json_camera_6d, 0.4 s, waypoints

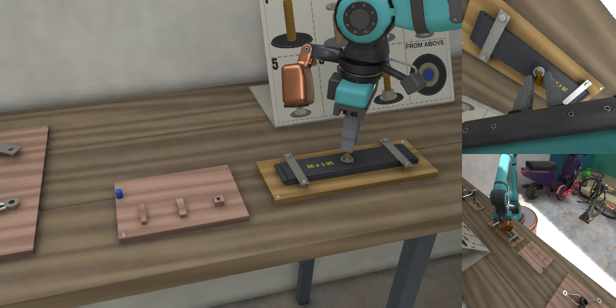R 203 -23 803, 1 82 57, -43 52 -74, 19. Camera 504, -1 -82 -57
{"arm": {"position": [0.203, -0.023, 0.803], "rotation": [0.904, 0.234, -0.359, -0.428, 0.515, -0.742], "gripper": 0.019}}

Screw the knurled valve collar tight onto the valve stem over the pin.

{"arm": {"position": [0.203, -0.023, 0.802], "rotation": [0.850, -0.308, 0.427, 0.526, 0.478, -0.703], "gripper": 0.019}}
